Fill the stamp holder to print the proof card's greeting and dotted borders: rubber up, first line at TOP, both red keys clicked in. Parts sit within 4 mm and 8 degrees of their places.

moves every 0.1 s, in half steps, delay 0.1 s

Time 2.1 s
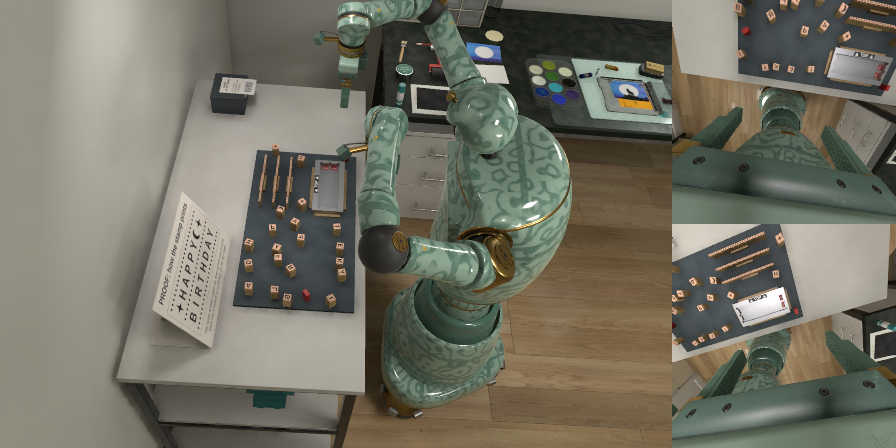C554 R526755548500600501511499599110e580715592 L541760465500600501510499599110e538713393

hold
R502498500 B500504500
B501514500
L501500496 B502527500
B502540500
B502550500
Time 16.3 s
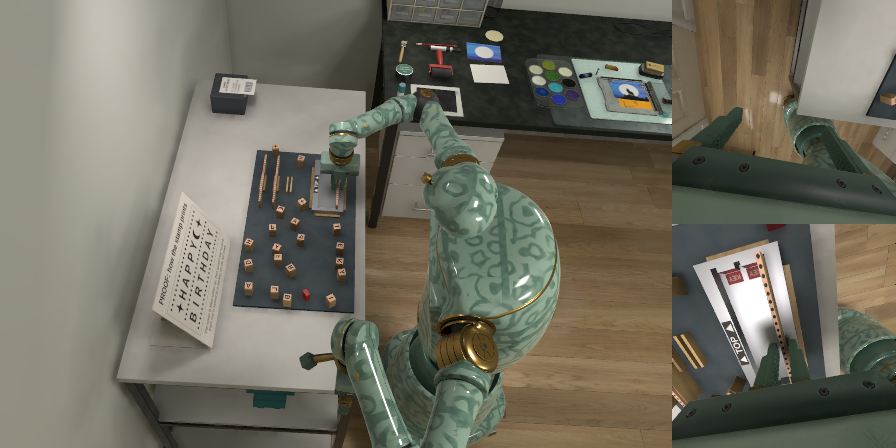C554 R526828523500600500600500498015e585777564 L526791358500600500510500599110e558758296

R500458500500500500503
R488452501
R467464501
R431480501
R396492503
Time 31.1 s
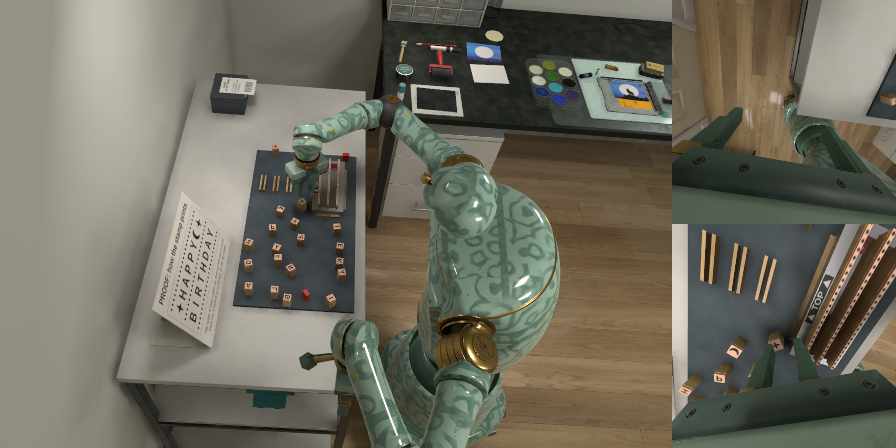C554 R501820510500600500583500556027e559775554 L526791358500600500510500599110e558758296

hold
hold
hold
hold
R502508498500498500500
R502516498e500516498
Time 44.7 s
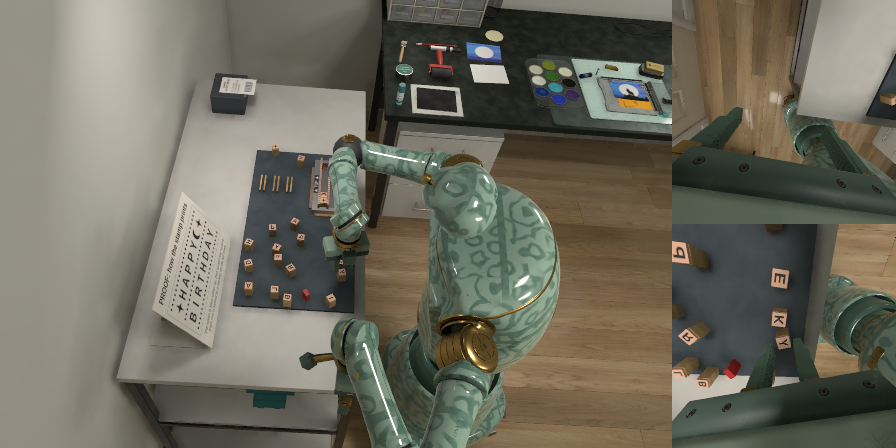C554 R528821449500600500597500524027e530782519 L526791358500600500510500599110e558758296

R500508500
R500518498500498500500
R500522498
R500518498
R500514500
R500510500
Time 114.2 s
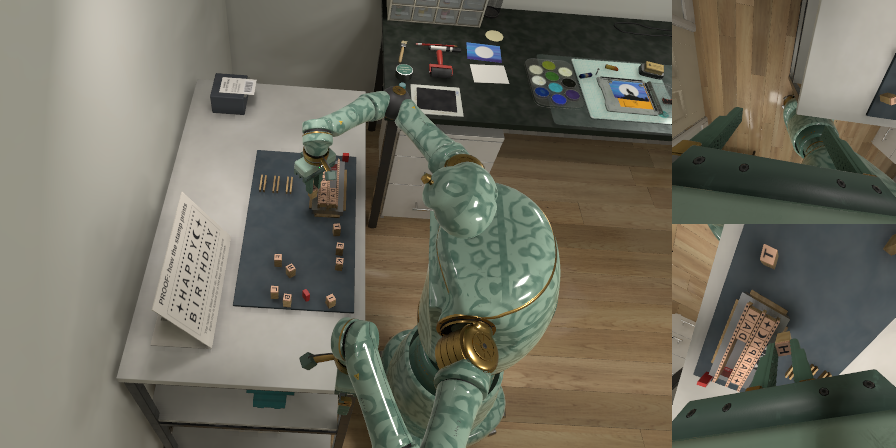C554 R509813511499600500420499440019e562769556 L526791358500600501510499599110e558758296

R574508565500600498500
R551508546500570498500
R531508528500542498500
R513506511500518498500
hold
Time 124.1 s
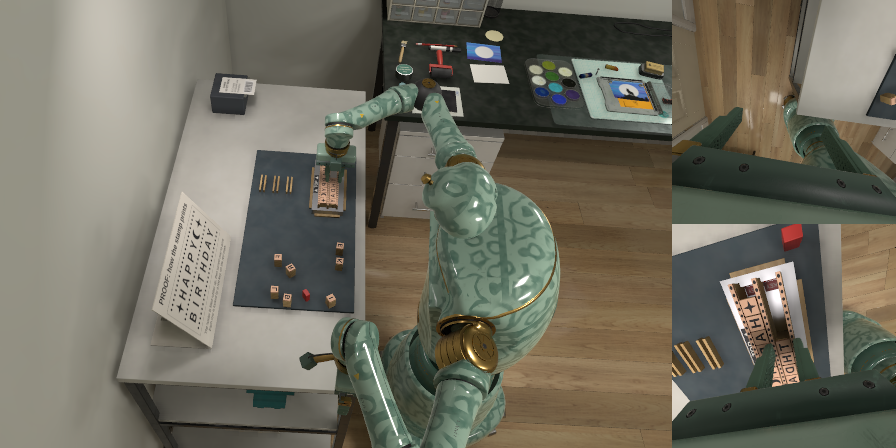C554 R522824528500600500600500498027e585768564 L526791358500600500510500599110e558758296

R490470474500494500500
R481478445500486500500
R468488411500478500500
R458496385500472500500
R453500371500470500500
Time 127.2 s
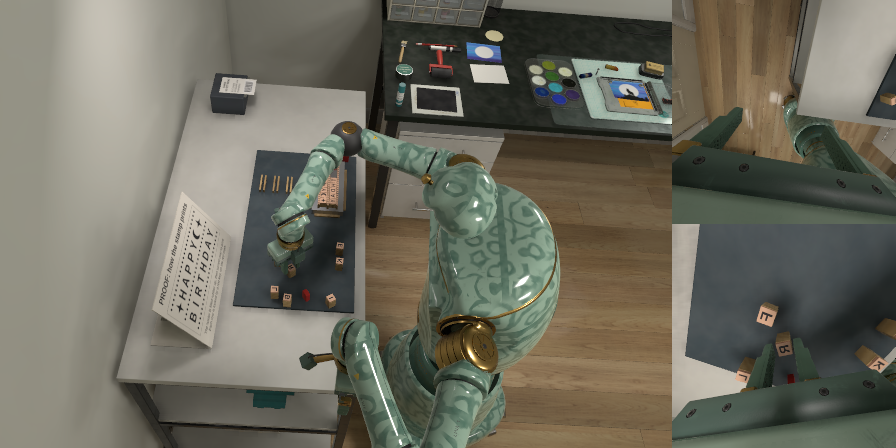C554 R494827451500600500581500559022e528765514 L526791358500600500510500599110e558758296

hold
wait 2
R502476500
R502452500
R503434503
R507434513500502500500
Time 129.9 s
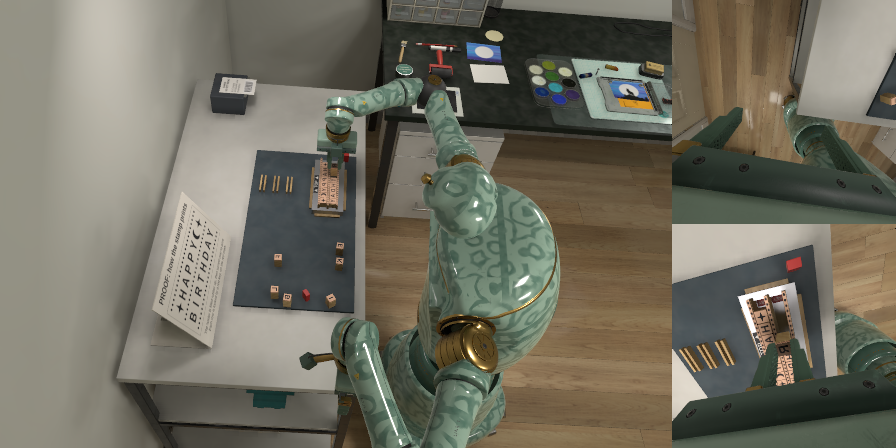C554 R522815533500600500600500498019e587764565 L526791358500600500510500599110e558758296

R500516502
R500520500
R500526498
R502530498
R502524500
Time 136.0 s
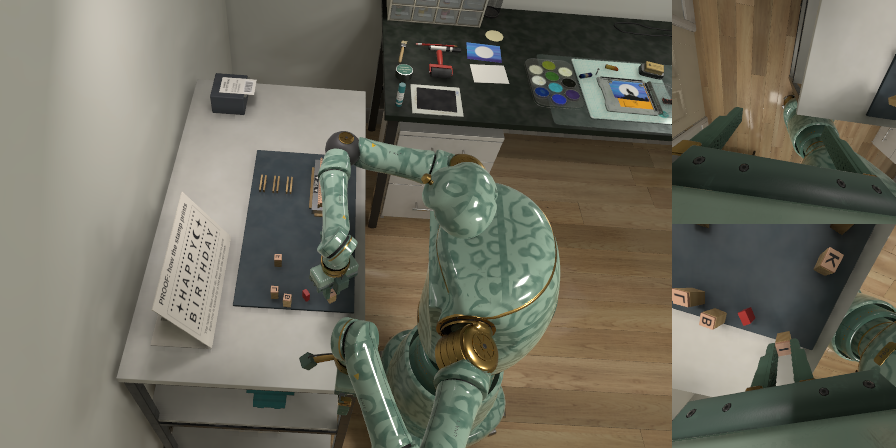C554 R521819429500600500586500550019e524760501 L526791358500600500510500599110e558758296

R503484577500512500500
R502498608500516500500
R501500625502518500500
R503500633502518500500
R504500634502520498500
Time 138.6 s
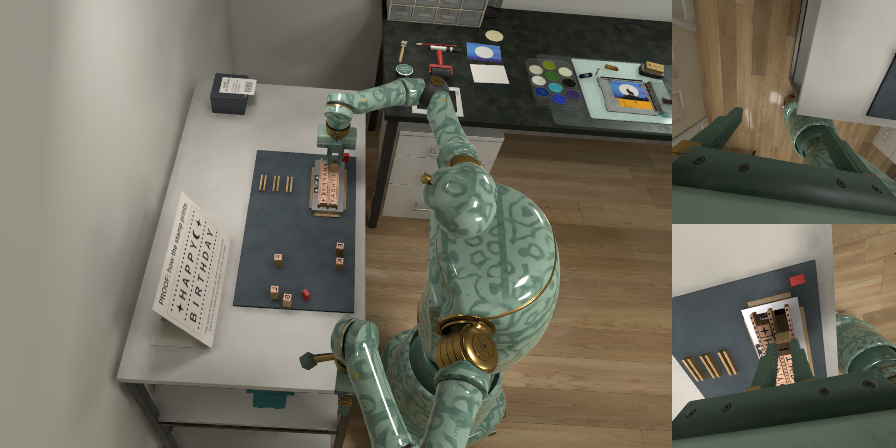C554 R522817538500600500600500498019e589766565 L526791358500600500510500599110e558758296

R502530500
R502524498
R502516498
R502508500
hold
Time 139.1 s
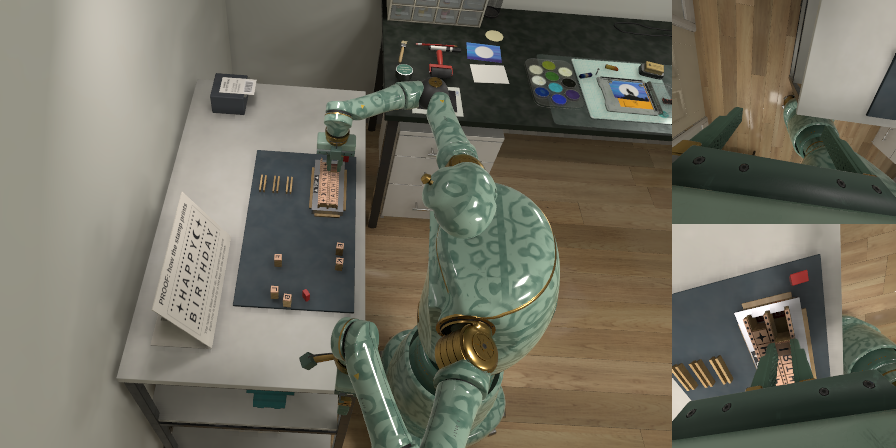C554 R522824538500600500600500498019e589767565 L526791358500600500510500599110e558758296

hold
hold
R500498500500500500510
R500498500500500500508
hold
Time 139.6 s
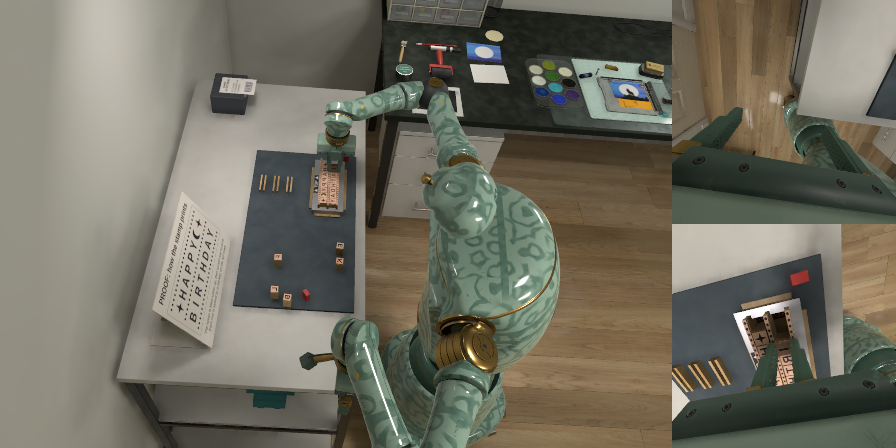C554 R523824538500600500600500498028e590767565 L526791358500600500510500599110e558758296

hold
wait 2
R502486498
R501474494500500500497
R494472473
R485478444500502500500
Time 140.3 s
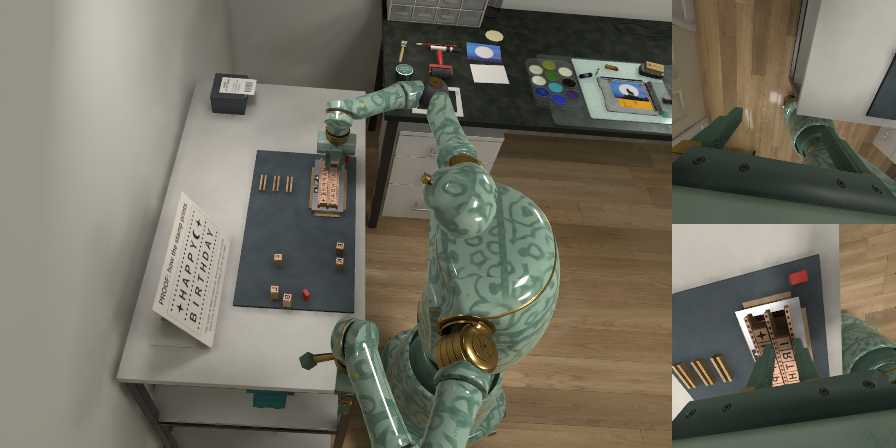C554 R522821538500600500600500498025e589767565 L526791358500600500510500599110e558758296

R475488405
R466496378500504500500e407478472
R463498365500504500500e395484462
R462498359500504500500e386488448
R462500361498504500500
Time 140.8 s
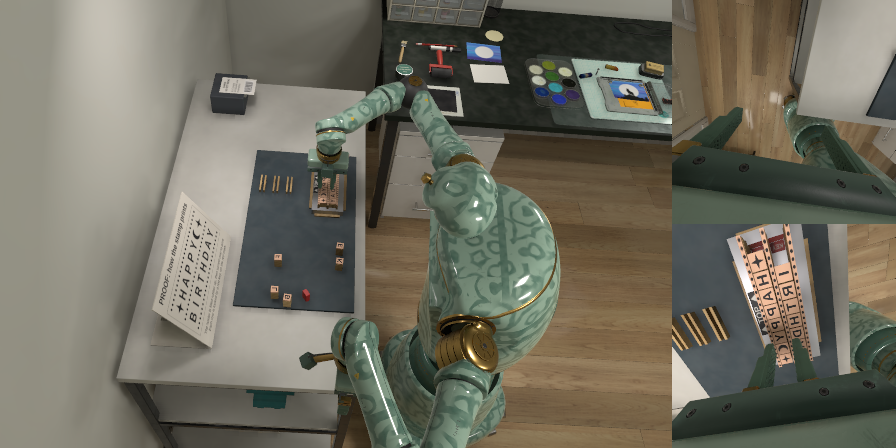C554 R515818513500600501600500495024e570763560 L526791358500600500510500599110e558758296

R462498361498504502500
R464498358498504502500
R462500359498504500500
R462500359498504500500
R462500359
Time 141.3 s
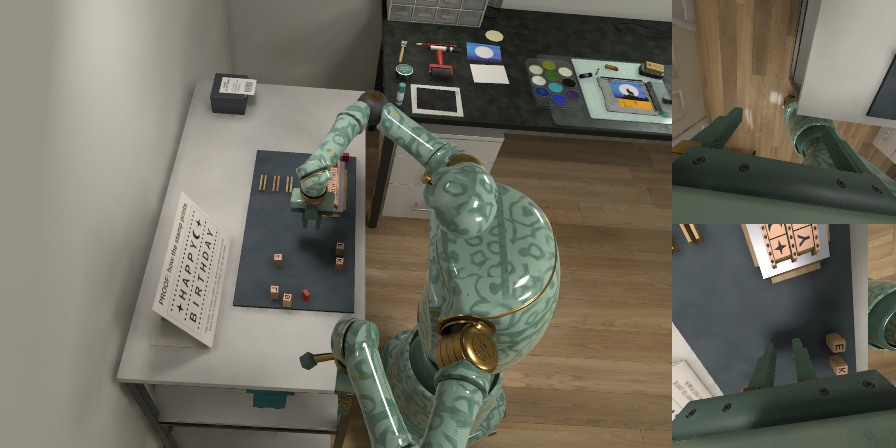C554 R506819477500600501600500492024e542762539 L526791358500600500510500599110e558758296

R462498357498504502500
R462498359
R464504369498504500500
R468512378
R476516413498502502500
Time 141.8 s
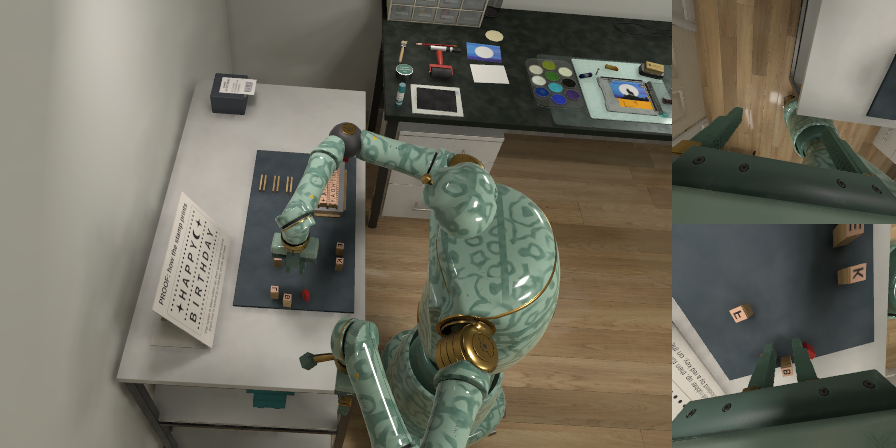C554 R496819441501600501599499488024e525762506 L526791358500600500510500599110e558758296

R487514452
R494506481
R497502495
hold
hold
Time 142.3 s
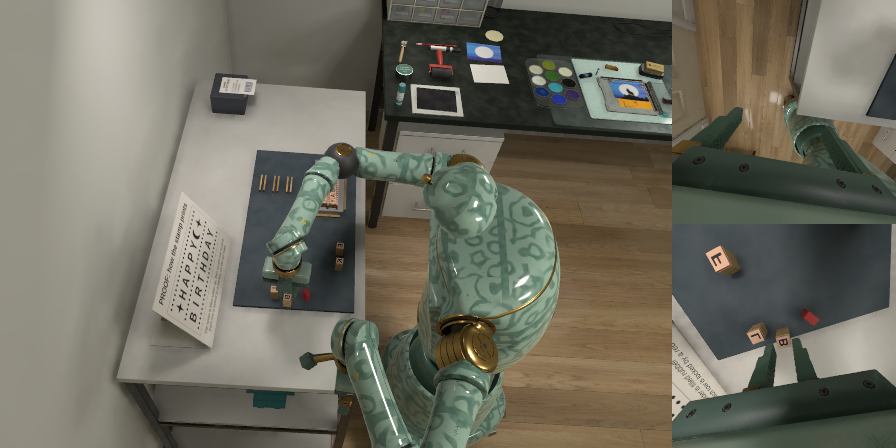C554 R492822428500600500599500487024e523764493 L526791358500600500510500599110e558758296

R500506500
R500516500500498500500
R500520500
R500518502
R500514502
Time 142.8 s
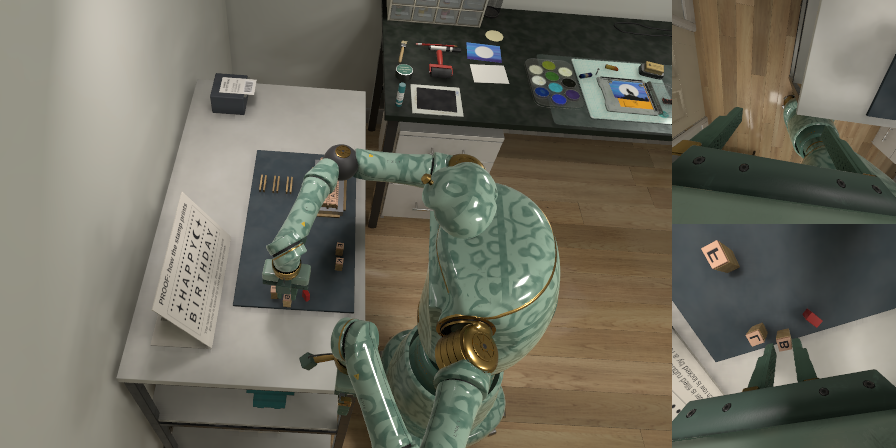C554 R492825428500600500599500488024e523765493 L526791358500600500510500599110e558758296

R500508500
R500504500
hold
hold
R502498500500500500476
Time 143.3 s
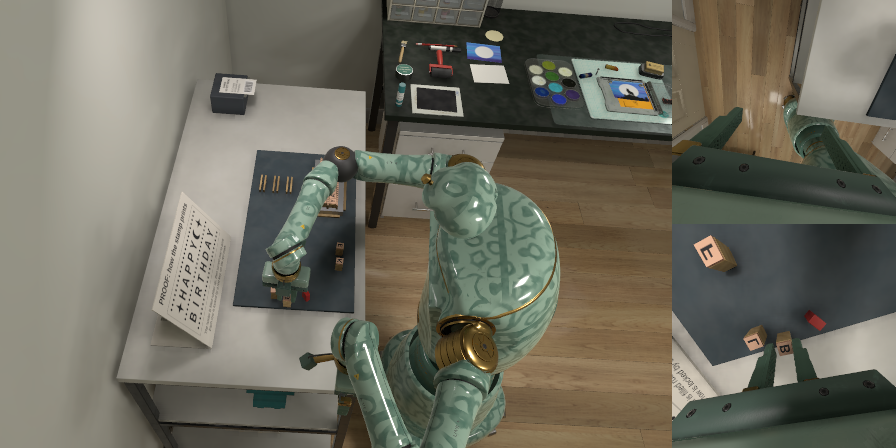C554 R492827428500600500599500488024e523767493 L526791358500600500510500599110e558758296

hold
hold
hold
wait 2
R502476500
R502452502
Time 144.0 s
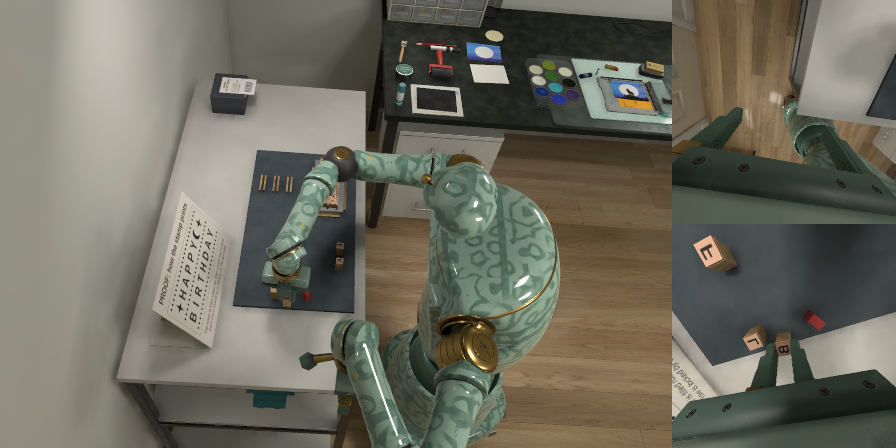C554 R492827428500600500599500488019e523767493 L526791358500600500510500599110e558758296

R503434505
R505434513e505468513
R512456544500498500500
R520484580
R530498614500498500500
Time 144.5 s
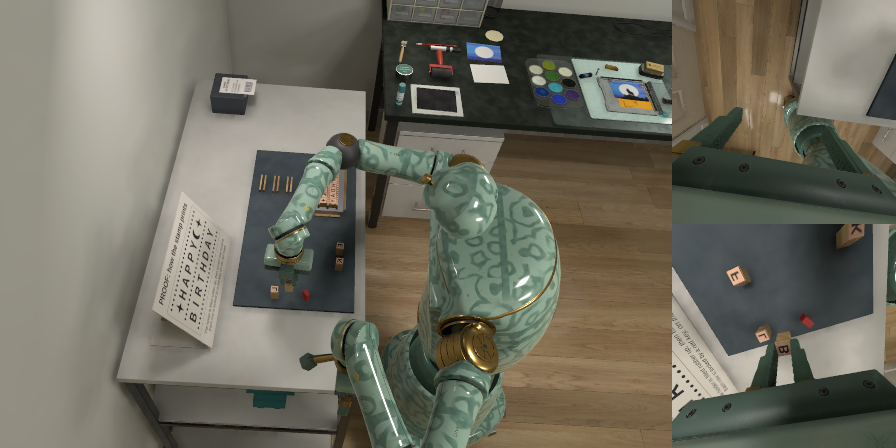C554 R494813434499600500599501489019e524759497 L526792358500600501510499599110e558758296

R536500631500496498500
R538500639
R538500643502498498500
R539500645502498500500
R541500645502496500500
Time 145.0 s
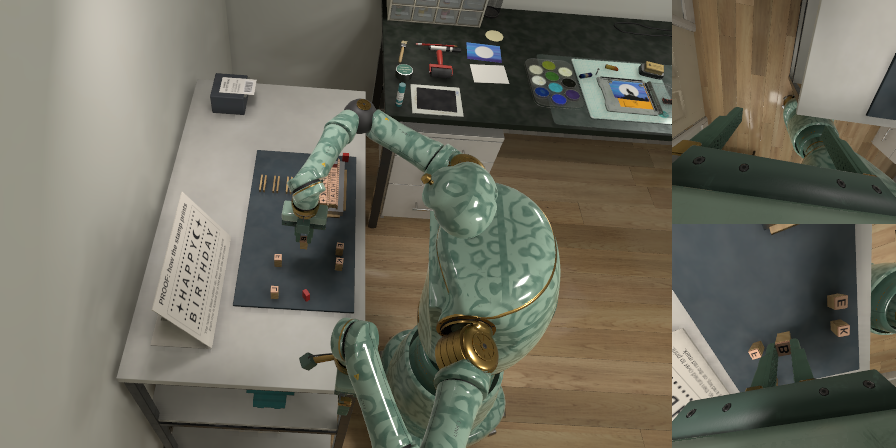C554 R503813469499600499600501491019e536759529 L526791358500600501510499599110e558758296

R540502643
R538500641502496498500
R538500641
R538500641502498500500
R538502643502498500500
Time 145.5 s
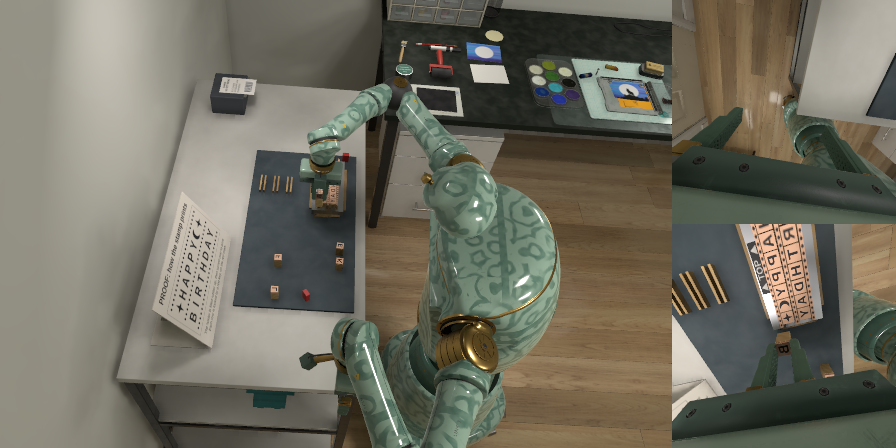C554 R512813505500600499600500494019e561759555 L526791358500600501510499599110e558758296

R538502641502496500500
R537504635
R534506624502498500500
R524508589
R514508552
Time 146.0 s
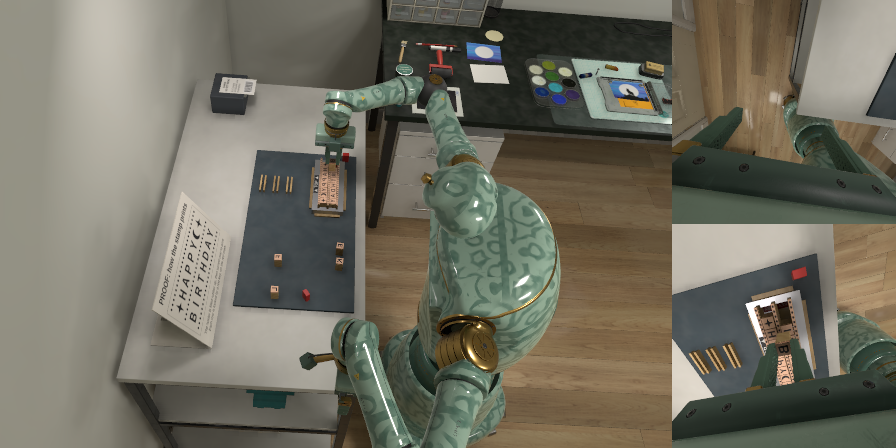C554 R521814539499600499600501497019e588764565 L526791358500600501510499599110e558758296

R507506523
hold
hold
hold
R500504500
R500510500
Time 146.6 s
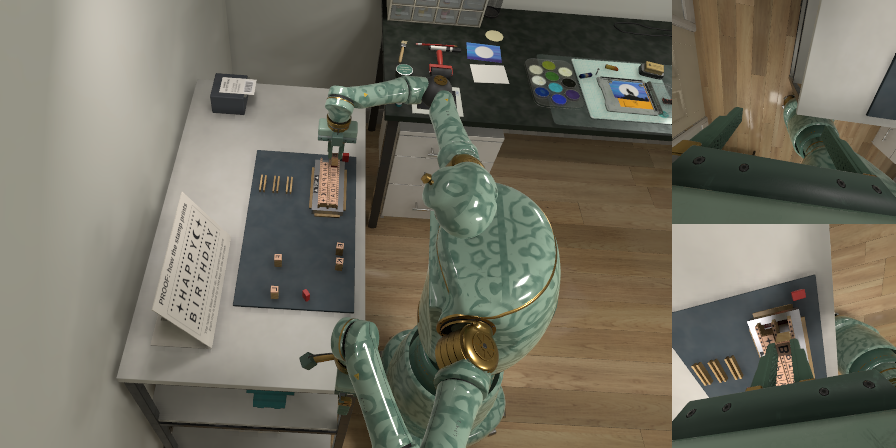C554 R523815544500600500600500497019e592765566 L526791358500600500510500599110e558758296

R500516500
R500522500
R502526500
R502528498
R502524498
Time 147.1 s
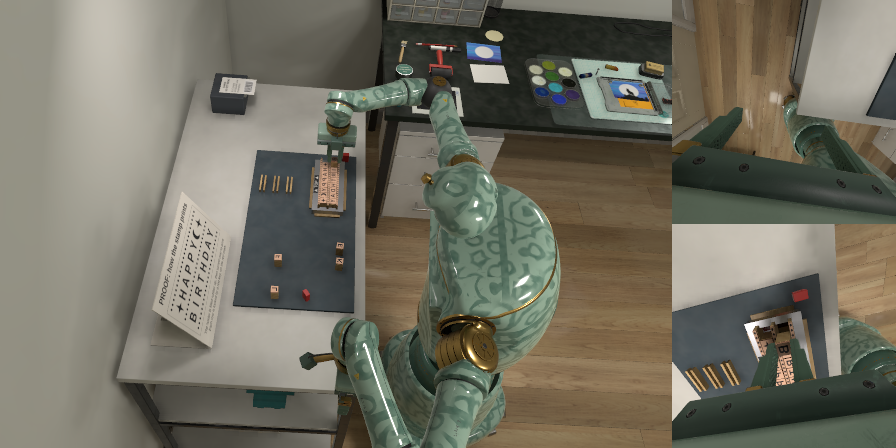C554 R523820544500600500600500497019e592766566 L526791358500600500510500599110e558758296

R502516500
R502508500
hold
hold
hold
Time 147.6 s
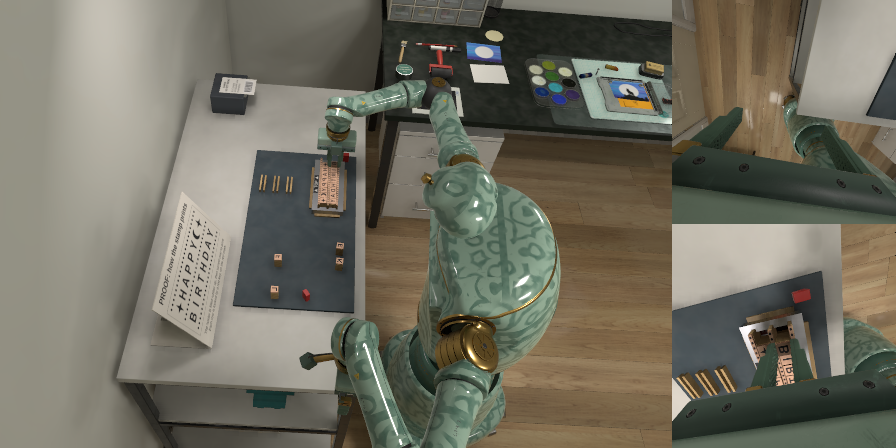C554 R523824543500600500600500497019e592767566 L526791358500600500510500599110e558758296

R500498500500498500510
R500498500500498500508
hold
hold
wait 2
R502486500
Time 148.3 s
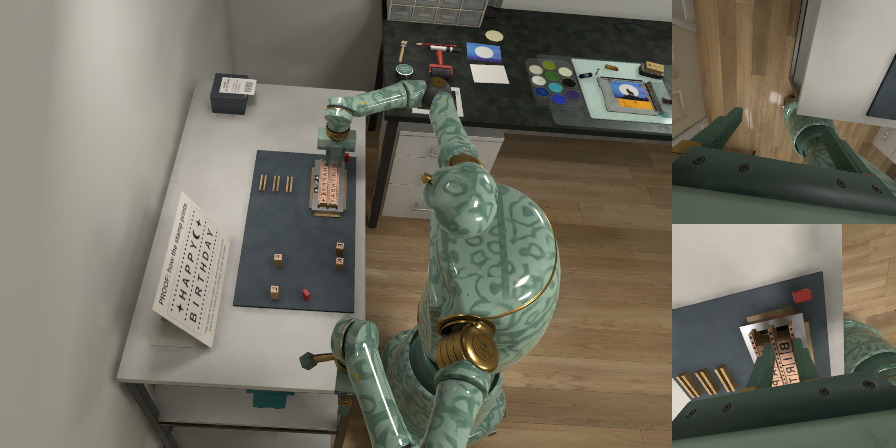C554 R523824543500600500600500498027e592767566 L526791358500600500510500599110e558758296

R505474503
R514472517500498500500
R524480536500496500500
R537494553500492500500
R543506562500492500500
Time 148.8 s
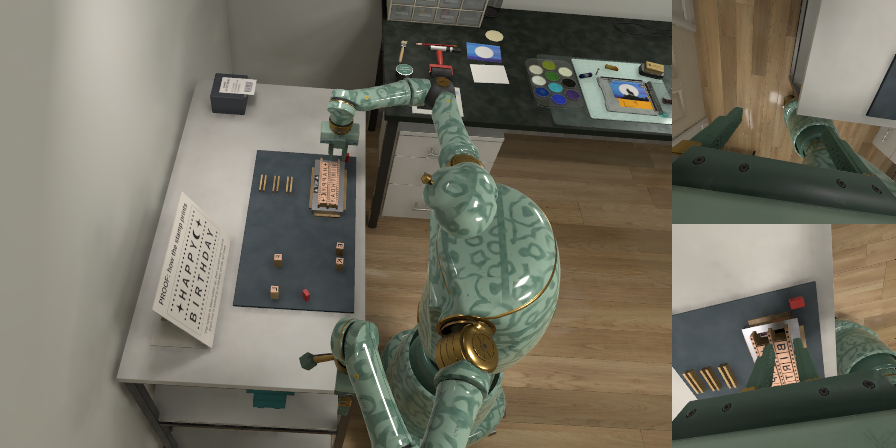C554 R525819547500600500600500499027e595767566 L526791358500600500510500599110e558758296

R534512550500494500500
R521514530500496500500
R509508512
hold
hold
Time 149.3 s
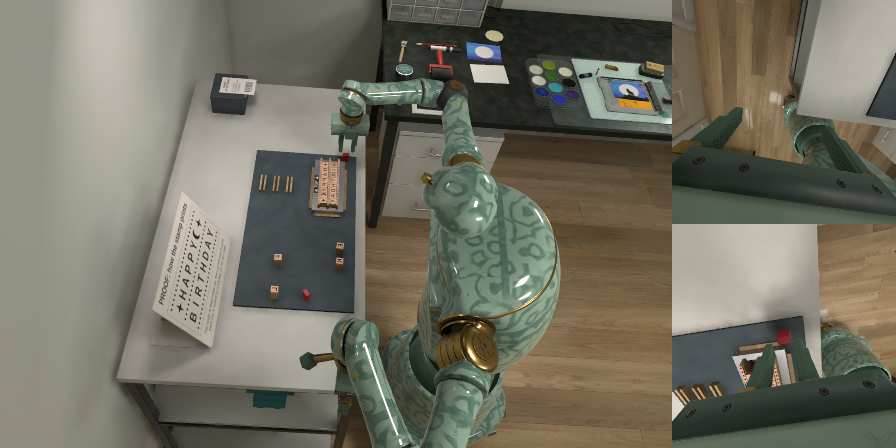C554 R532822557499600500600501504027e604770566 L526791358500600500510500599110e558758296

hold
R500510498500504498500
R500520498500510498500
R500524500
R500520500
R500516500
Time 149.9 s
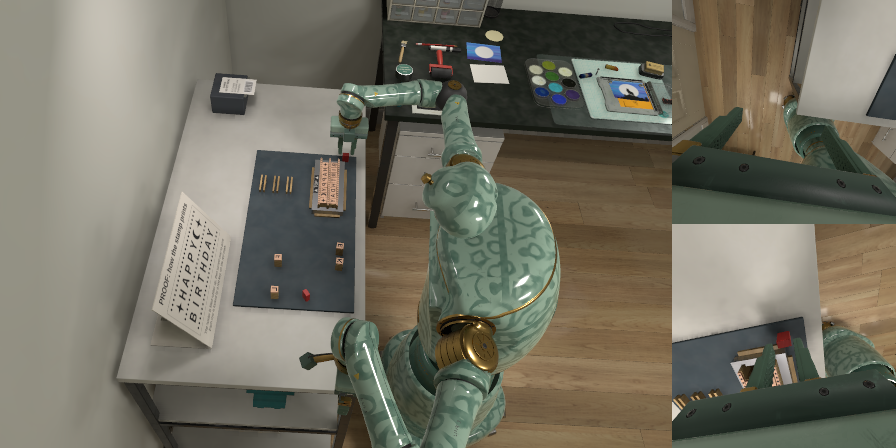C554 R532825557501600500600499500027e604770566 L526791358500600500510500599110e558758296

R500512500
hold
hold
R502498500500500502473
hold
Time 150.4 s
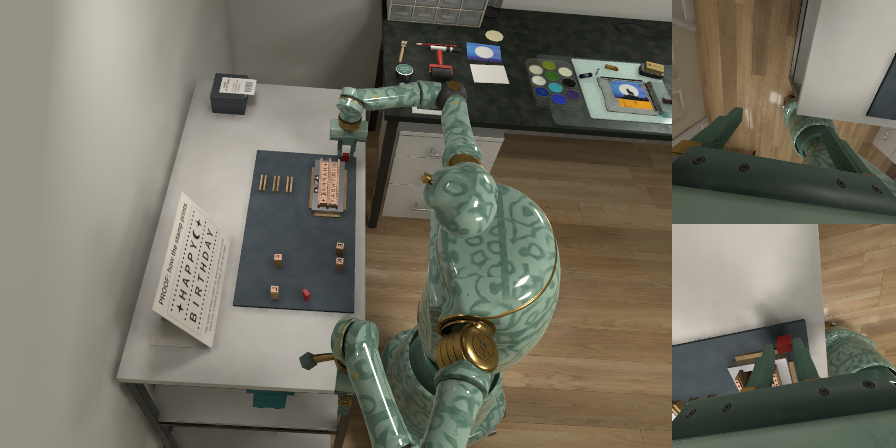C554 R532828557500600500600500500027e604770566 L526791358500600500510500599110e558758296

hold
hold
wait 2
R500476500
R500452500
R500436498
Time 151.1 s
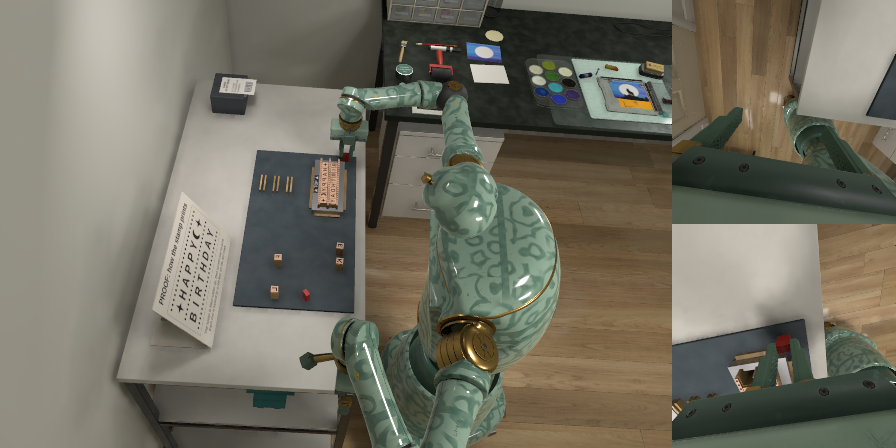C554 R532826557500600500600500500019e604770566 L526791358500600500510500599110e558758296

R495436495
R476460483500502498500
R455484471
R438502463500502500500
R433506460500502502500e433480495
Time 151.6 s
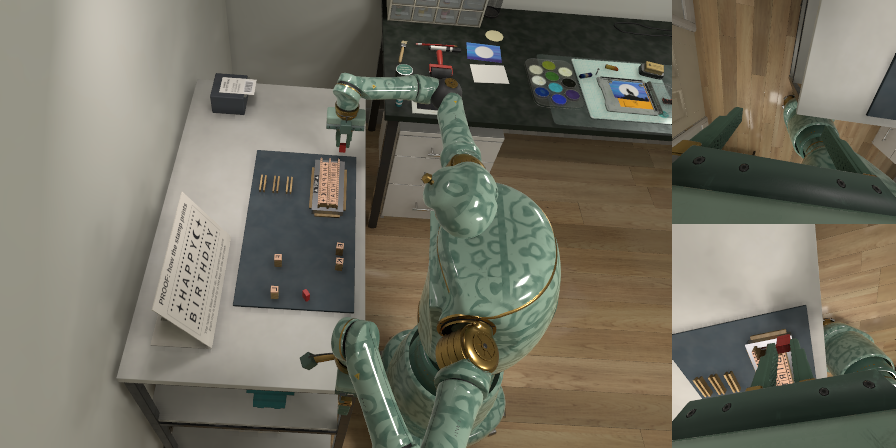C554 R527814554500600500600500499019e598767566 L526791358500600500510500599110e558758296

R452506468500502500500
R471504482
hold
R498502498
hold
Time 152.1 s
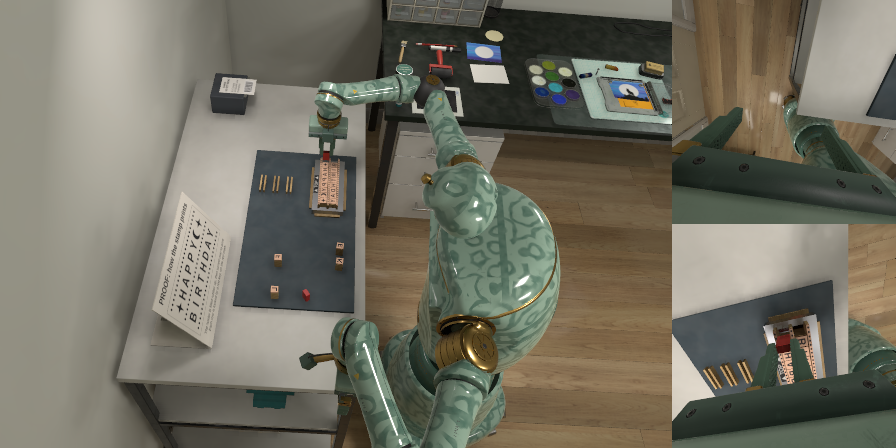C554 R516816548501600500600499498019e586764565 L526791358500600500510500599110e558758296

hold
R500504500
R500510502
R502516502
R502518500
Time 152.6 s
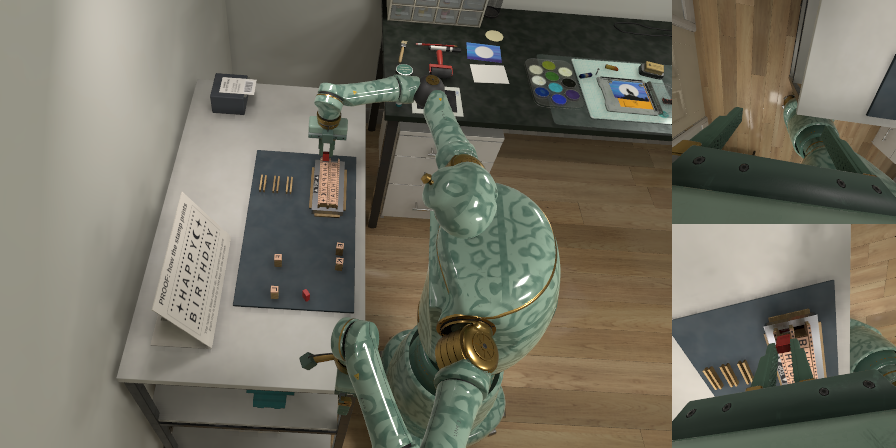C554 R516817548500600500600500498019e586765565 L526791358500600500510500599110e558758296

R502522500
R500526500500502502500
R500522502
R500514502
R502506500
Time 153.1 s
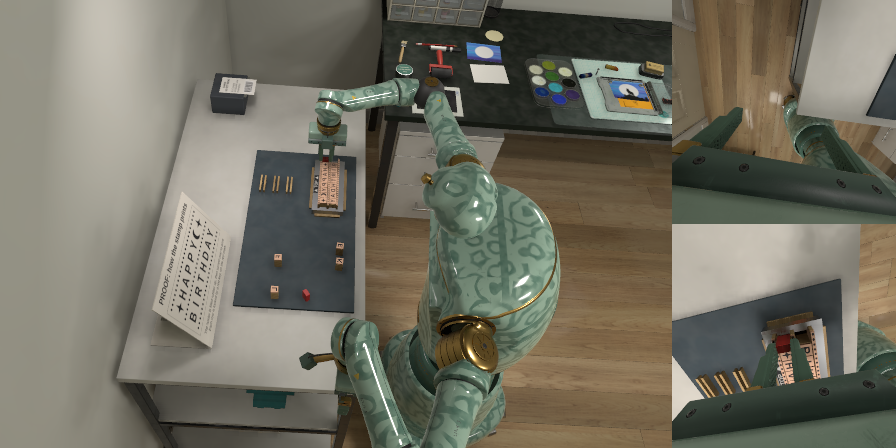C554 R516823548500600500600500497019e587766565 L526791358500600500510500599110e558758296

hold
hold
hold
R500500502500500500510
R500500500500500500508
hold
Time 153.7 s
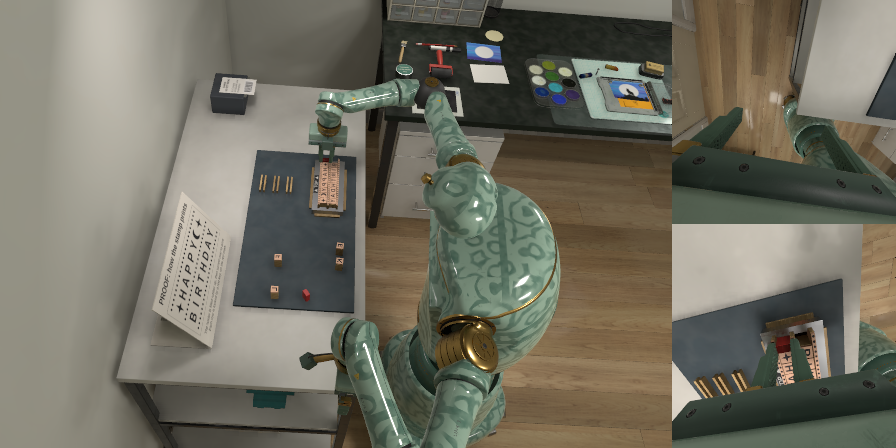C554 R516824548500600500600500497020e587766565 L526791358500600500510500599110e558758296

hold
hold
hold
R500496500
R502486500
R501474494
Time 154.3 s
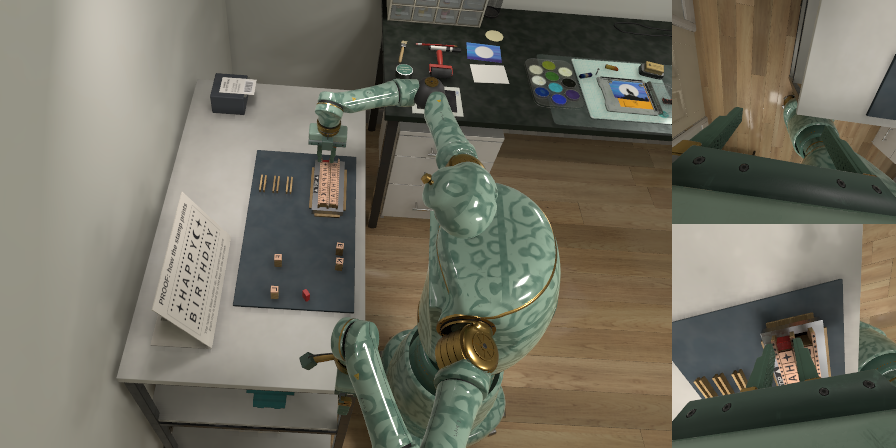C554 R516824548500600500600500497027e587766565 L526791358500600500510500599110e558758296

R498472472500506500500
R495478440500514498500
R490490402500524498500
R488496374500530500500
R487498359500532500500
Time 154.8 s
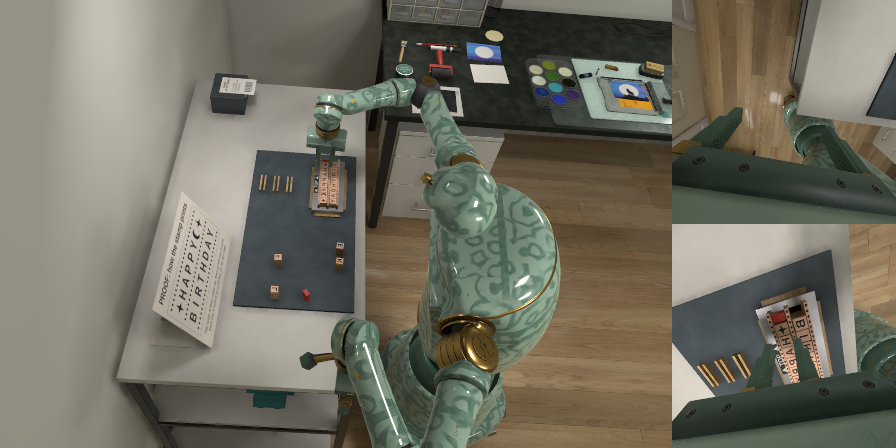C554 R515819536500600500599500487027e582765564 L526791358500600500510500599110e558758296

R486498356500534500500e412490464
R485500354498534500500e403490452
R487500351498534500500
R487500351498534500500
R487498353498534500500
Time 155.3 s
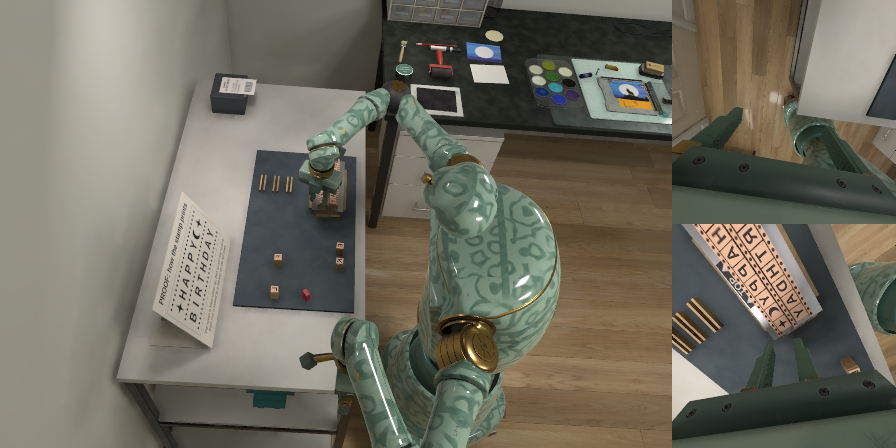C554 R511819499500600501591500458027e558763553 L526791358500600500510500599110e558758296

R488500355498534500500
R485500354498534500500
R485500352498534500500
R485500352498534500500
R487504359498534500500
